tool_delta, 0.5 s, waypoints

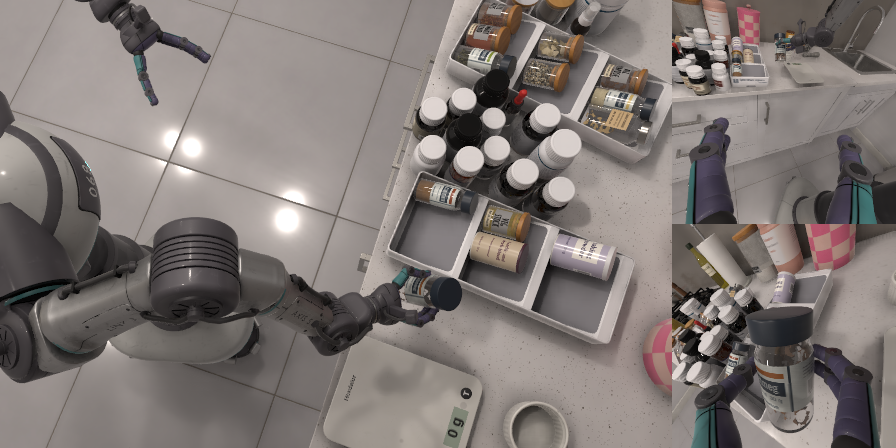R 134 833 105, 82 48 30, 13 35 -93, 39, tips 0 -25 96, 8 26 97, -8 26 97. L -223 765 405, 65 42 -64, -66 -10 -74, 83, tips 0 50 96, 8 -49 97, -8 -49 97. Camera 981, 0 97 24, 100 0 0

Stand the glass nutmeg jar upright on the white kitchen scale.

R490627439505547462485t500525491i500478494m500477494 L500500500
